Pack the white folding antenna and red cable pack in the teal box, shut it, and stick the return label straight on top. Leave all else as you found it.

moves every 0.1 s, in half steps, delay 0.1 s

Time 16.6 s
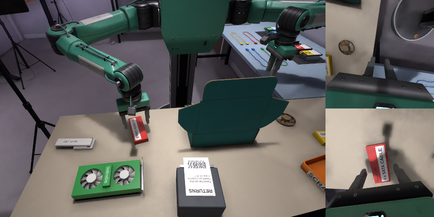C542 R470634367500600500405500469075e398569426 L613608417500600500493500600026e690564469

R499538502500500500473
R499522502
hold
hold
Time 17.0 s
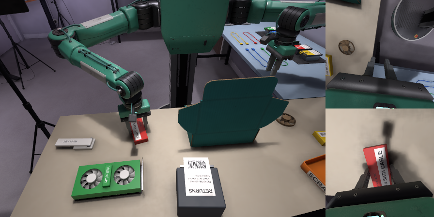C542 R470640367500600500405500469054e398572426 L613608417500600500493500600026e690564469

R499502502
R499484502
R499460502
R499436502e501470498
R501422503
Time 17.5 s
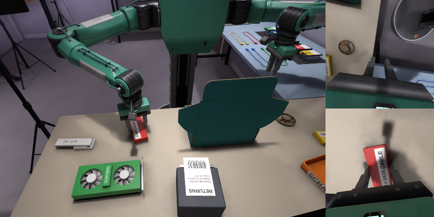C542 R470636367500600500405500469054e398571426 L613608417500600500493500600026e690564469

R509418505500492500500
R518428508500484500500
R532442511500472500500
R544458515500460500500
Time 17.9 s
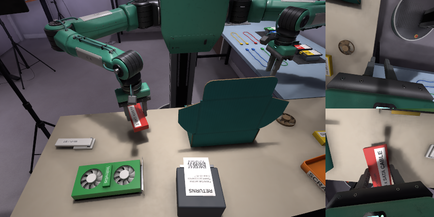C542 R472620367500600500407500464054e398565426 L613608417500600500493500600026e690563469

R551472517500452500500
R553480518500452500500e528488474
R547486516500458500500
R540488513500466500500
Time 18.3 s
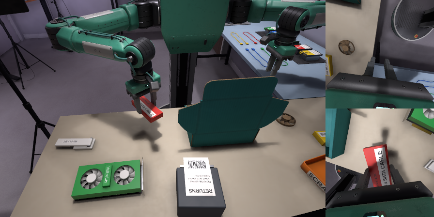C542 R482613370500600500424500435054e403562421 L613608417500600500493500600026e690563469

R526490511498476499500
R516494508498484499500
R507496504500492500500
hold
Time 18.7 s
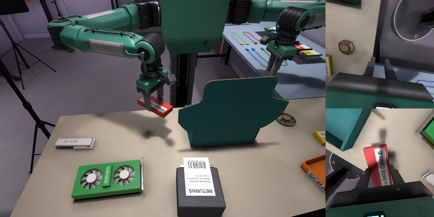C542 R489612372500600500438500422054e407561418 L613608417500600500493500600026e690563469

hold
R521500501500490500500
R546502501500478500500
R574504500500468500500
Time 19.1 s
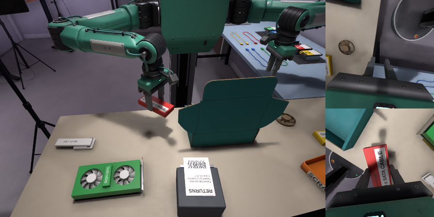C542 R491612372500600500441500419054e408561417 L613608417500600500493500600026e690563469

R589504498498462499500e568498453
R599504500498456499500e580498451
R601504500498454499500e586502453
R601506500501454498500e586506457
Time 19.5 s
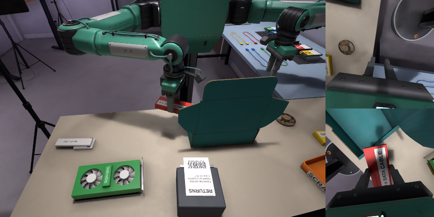C542 R509613372500600500466500406054e422561407 L614608417500600500493500600026e690564469

R599506500501456498500e589504462
R600506498498460499500e594504466
R600508498498466499500e592508472
R596516497498480499500e590512478
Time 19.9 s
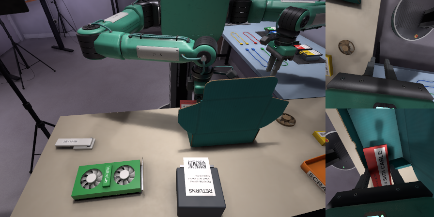C542 R534615371500600500501500400054e447562397 L614609417500600500493500600026e690563469

R584530495498492499500e586516483
R553552494
R522568499501500498500
R502574501501500498500
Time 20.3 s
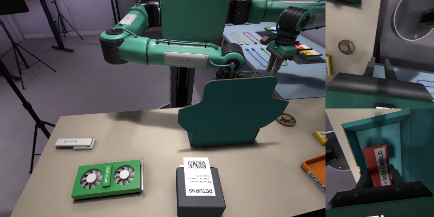C542 R549622370499600500508500400054e459565395 L614608417500600500493500600026e690564469

R497568501
R497552503
R499536504500500500517
R497518501
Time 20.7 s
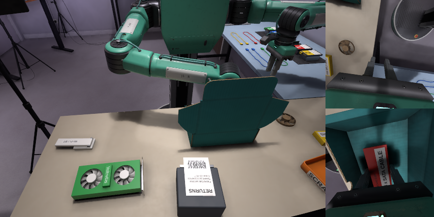C542 R550637370500600500508500400054e460574395 L614608417500600500493500600026e690564469

hold
hold
R497492501e503492499
R497470501e501478498
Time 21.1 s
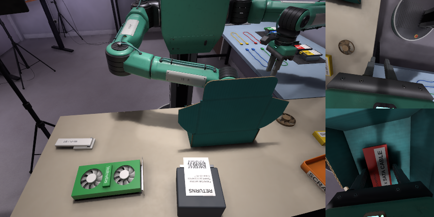C542 R550639370500600500508500400071e460575395 L614608417500600500493500600026e690564469

R499444502
R497420501
R491410501
R465414503
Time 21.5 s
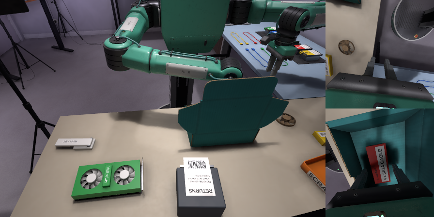C542 R549626370500600500508500400071e459567395 L614608417500600500493500600026e690564469

R434430503
R400458502e409476520
R379480501e396486528
R372494503e393498536
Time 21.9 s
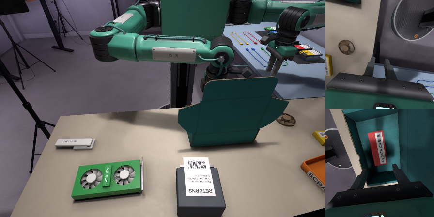C542 R533614370500600500508500400071e440561399 L614608417500600500493500600026e690563469

R372496503e395504543
R374496500e399502548
R373498495500500500497
R372504491500502500500
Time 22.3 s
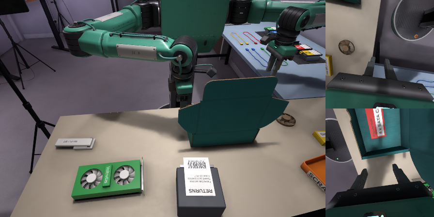C542 R506613370501600500508500400070e418562410 L614608417500600500493500600026e690564469

R374506487
R375510481499502502500e430504557
R377514477499504502500e442502552
R376514473e447508552
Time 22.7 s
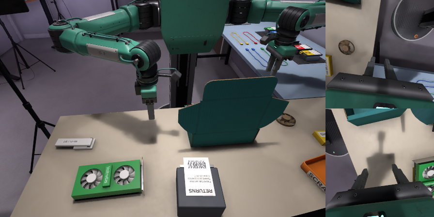C542 R482615367501600500507500400068e405563420 L613608417500600500493500600026e690564469

R377516471500504500500e454512550
R377518469500504500500e462506544
R380518468499504502500
R380516468499504502500
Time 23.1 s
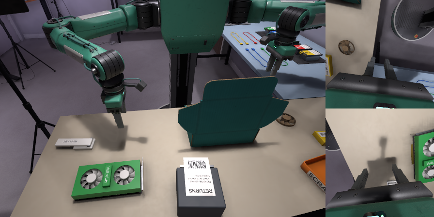C542 R455619360501600500504500400068e394565431 L613608417500600500493500600026e690564469

R381516470499504502500
R387516472499504502500
R399514474e492502510
R422510480499502502500e496496505
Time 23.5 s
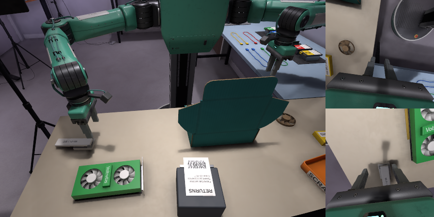C542 R427623352501600500501500400068e388567438 L613608417500600500493500600026e690563469

R448504487
R474500495
hold
R501498503
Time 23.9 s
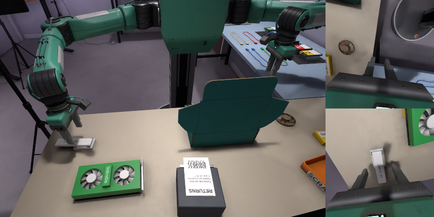C542 R417625350500600500500500400068e388566439 L613608417500600500493500600026e690564469

hold
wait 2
R502496501
R504496501
hold
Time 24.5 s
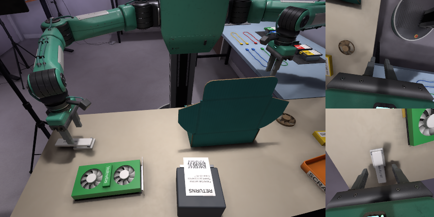C542 R417624350500600500500500400068e388566439 L613608417500600500493500600026e690564469

hold
hold
R500520506
R499544508500502500500
R499554508
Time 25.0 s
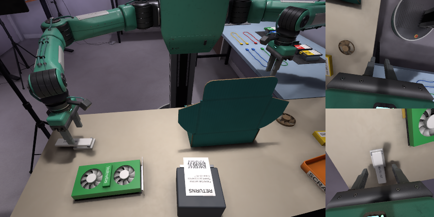C542 R418626350500600500500500400068e388567439 L613608417500600500493500600026e690564469

R498550506
R501544504
R501536503
R501520503
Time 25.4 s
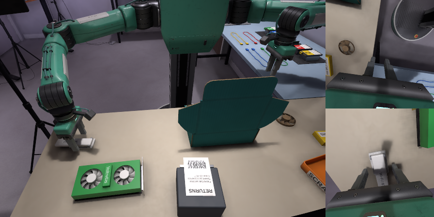C542 R417638351500600500499500400068e388571439 L613608417500600500493500600026e690564469

hold
hold
R501498503498500499475
hold
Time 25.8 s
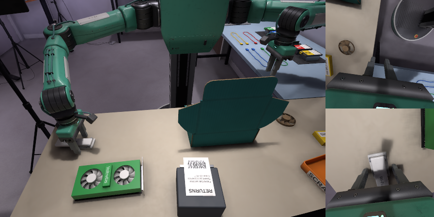C542 R417640351500600500499500400068e388572439 L613608417500600500493500600026e690564469

R499498502500500500500
hold
R502494501
R502474501
